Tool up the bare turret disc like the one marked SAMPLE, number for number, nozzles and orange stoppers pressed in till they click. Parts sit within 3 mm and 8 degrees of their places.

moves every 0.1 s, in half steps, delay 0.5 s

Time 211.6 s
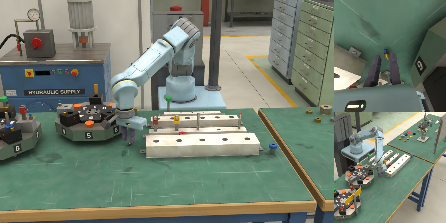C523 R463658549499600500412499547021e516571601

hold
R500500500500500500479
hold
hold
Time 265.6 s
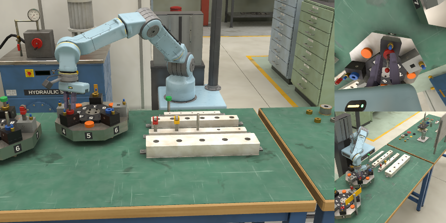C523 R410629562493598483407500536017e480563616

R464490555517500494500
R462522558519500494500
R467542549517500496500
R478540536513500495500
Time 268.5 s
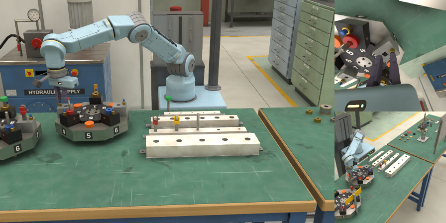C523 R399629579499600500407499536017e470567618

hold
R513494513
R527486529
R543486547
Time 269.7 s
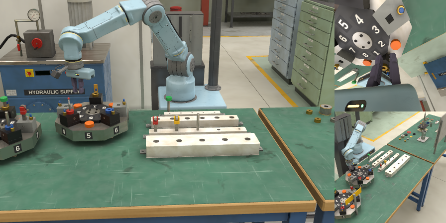C523 R413625595499600500407499536017e483551625

R514502516
hold
R502500502
hold
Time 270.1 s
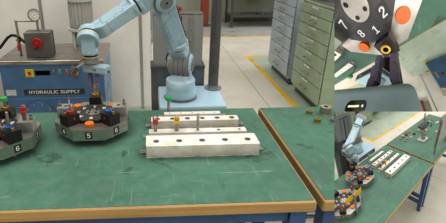C523 R425625608499600500407499536017e494540635

hold
hold
R498502500
R498508500
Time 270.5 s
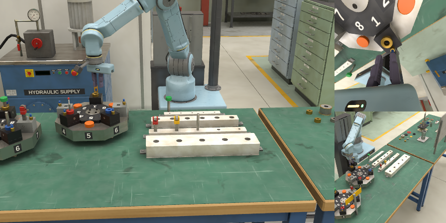C523 R428626610499600500407499536017e496538638

R500510500
R500510500
R500508500
R500506500
R500506500
R500506500
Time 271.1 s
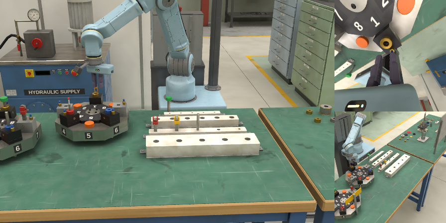C523 R427627611499600500407499536017e496538637

R500508498
R500512498
hold
R502504500
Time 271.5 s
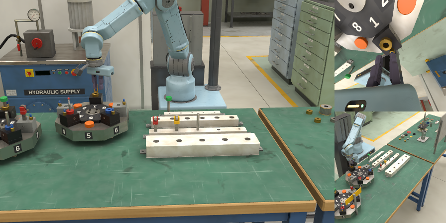C523 R428628611499600500407499536017e496539637

R502500500
R502494500
R500490500
R500490500
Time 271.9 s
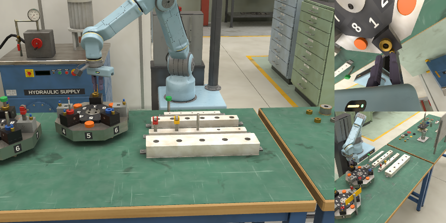C523 R427629611499600500407499536017e495539636

hold
hold
hold
R505482494
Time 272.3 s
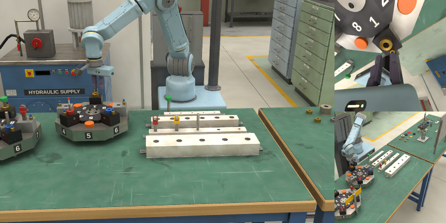C523 R428628611499600501407499536017e496539636

R513466487
R536474466
R560494442
R578506426
R584508424
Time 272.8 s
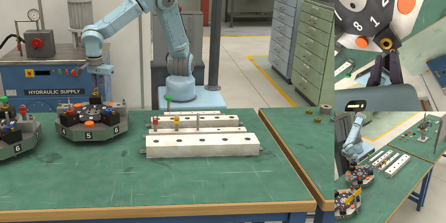C523 R428627611499600500407499536017e496538637

R580508428
R573508433e536506486
R556508449e523504488
R538508466
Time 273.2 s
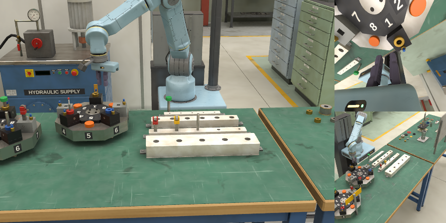C523 R438623601499600500407499536017e505537636

R525506476
R518504484
R509502493
hold
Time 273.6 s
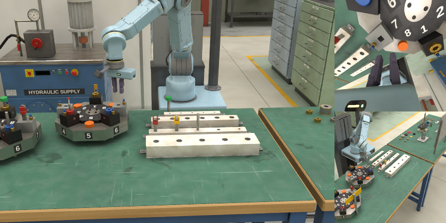C523 R453624587499600501407499536017e511538633

hold
hold
hold
R500502500
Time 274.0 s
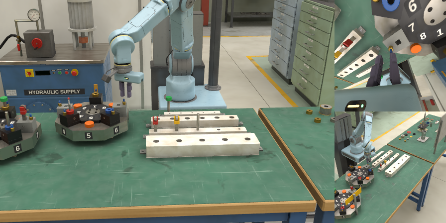C523 R459626581499600500407499536017e514539631

R500508500
R500512498
R500510500
R500506500
R500506500
R500508500
R500506500
